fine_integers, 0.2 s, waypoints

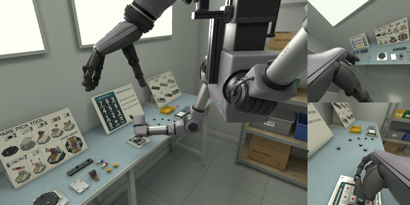R 458 -391 45, 38 -28 -88, -70 -72 -7, 4, tips 15 32 108, 22 57 110, 5 45 63, -12 43 56, -28 40 51. L 411 317 631, 0 0 -100, -100 0 0, 96, tips 15 12 123, 26 -105 124, 5 -106 125, -16 -106 122, -40 -102 103. Base. Camera 306 742 759, 5 -92 -39, -100 -4 -3
45808,-39141,4463,27120,-11286,7141,362,1469,3233,10835,2178,5738,11038,500,4451,6318,-1175,4265,5599,-2777,4031,5119,41107,31713,63112,-22205,22199,32,9600,1503,1196,12310,2592,-10543,12444,500,-10619,12530,-1612,-10641,12165,-3973,-10205,10317,0,0,0

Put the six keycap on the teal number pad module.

46043,-36799,3054,26448,-12536,6850,0,1601,3935,10530,2081,4968,10618,500,4439,6299,-1162,4269,5592,-2741,3976,5110,41056,31677,63052,-22215,22214,-1,9600,1500,1194,12310,2592,-10539,12445,500,-10616,12531,-1612,-10642,12165,-3973,-10203,10318,2,0,1
